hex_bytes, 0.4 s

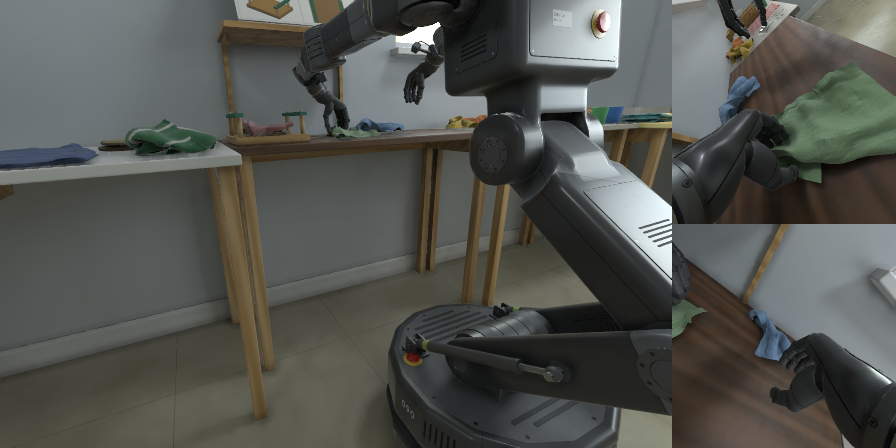R 293 -54 1286, -8 98 16, -41 -18 90, 37, tips 15 21 124, 21 73 125, 4 73 125, -13 74 122, -27 75 110. L 1 43 1230, 0 100 0, -90 0 -44, 43, tips 15 -18 124, 21 -76 126, 4 -76 125, -13 -75 122, -28 -78 110. Base. Camera 848, -1 32 95, 100 3 0

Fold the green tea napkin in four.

8008008008008008009C780080080080080080080080080080080080080080080080780D7917FD8047D68B4800800800800800800800800800800800800800800800800800800
